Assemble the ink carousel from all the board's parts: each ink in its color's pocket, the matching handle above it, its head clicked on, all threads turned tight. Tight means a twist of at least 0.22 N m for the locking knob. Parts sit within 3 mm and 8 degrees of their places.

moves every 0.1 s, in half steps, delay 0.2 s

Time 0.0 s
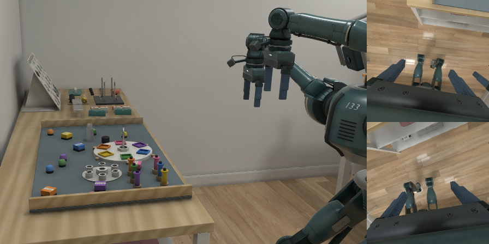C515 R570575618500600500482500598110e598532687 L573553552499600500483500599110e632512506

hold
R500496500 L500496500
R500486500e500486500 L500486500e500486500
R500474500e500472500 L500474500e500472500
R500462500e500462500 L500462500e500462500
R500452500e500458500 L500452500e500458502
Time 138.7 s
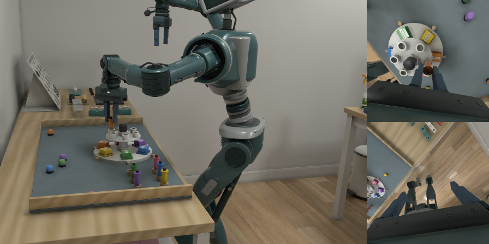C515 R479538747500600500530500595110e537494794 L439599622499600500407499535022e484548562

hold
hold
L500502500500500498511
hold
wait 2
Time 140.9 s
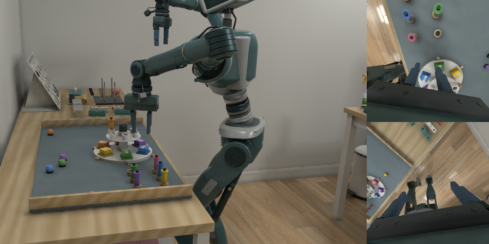C515 R479538747500600500530500595110e536493794 L474600585499600500400499507039e538513554

L533524463500496500500
L515526482
L505524495
L500518498
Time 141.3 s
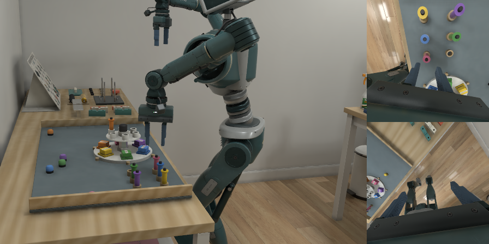C515 R479538747500600500530500595110e537494794 L484606574499600500400499502039e546511557

hold
L500502500
hold
hold
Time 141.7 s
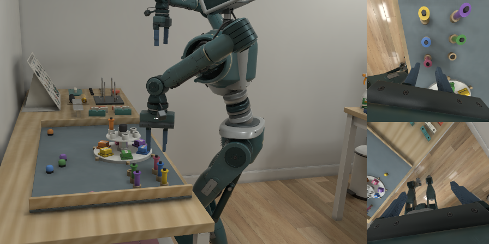C515 R479538747500600500530500595110e537494794 L485609574499600500400499502039e545511556

L500514498
L500528498
L500534500
L500530500
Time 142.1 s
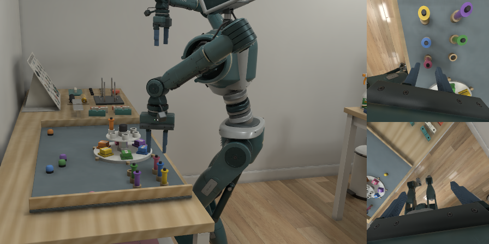C515 R479538747500600500530500595110e537494794 L485612574499600500400499502039e543512556

L500522500
L500514500
hold
hold
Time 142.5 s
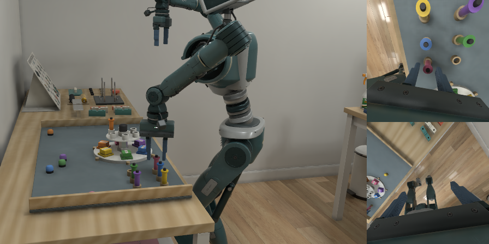C515 R479538747500600500530500595110e537494794 L485617574499600500400499502039e539514554

L500500500500500498474
hold
hold
hold
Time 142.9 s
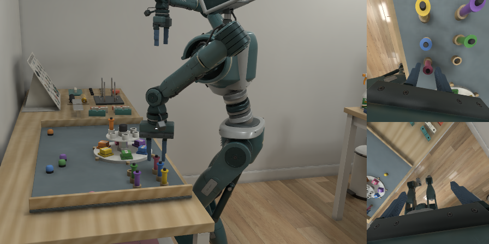C515 R479538747500600500530500595110e537494794 L485617574500600500400500502027e539514554

hold
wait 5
L500486500
L500472500e521494506
L497456504e531492507
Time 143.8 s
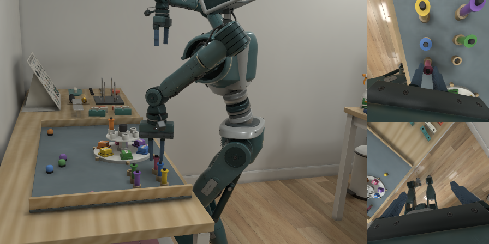C515 R479538747500600500530500595110e537494794 L485617574500600500400500502022e540514554

L492444513
L482438531
L469434549
L458440564
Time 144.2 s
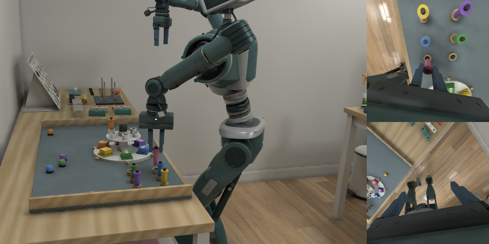C515 R479538747500600500530500595110e537494794 L484608575500600500400500502022e544512556

L452448575
L449456581
L449462584
L447466584
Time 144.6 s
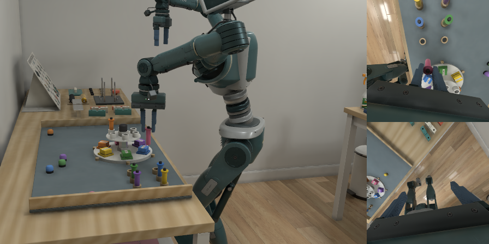C515 R479538747500600500530500595110e537494794 L474593590500600499400500502022e532516553

L444470586
L444476586
L446480586
L446490588
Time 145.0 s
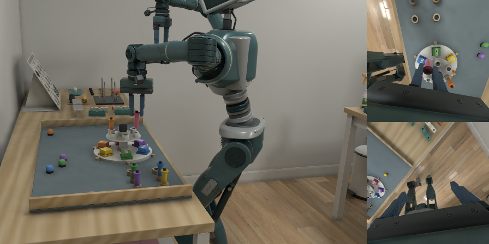C515 R479538747500600500530500595110e537494794 L463587606500600500400500501022e514525551

L446504586500500502500e383582563
L458524568
L474538544
L490540521
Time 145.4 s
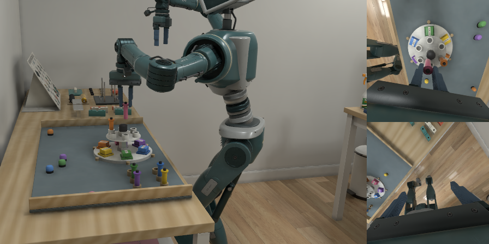C515 R479538747500600500530500595110e537493794 L450585627500600500400500501022e482548563

L497532508
L500522502
L500512500
hold
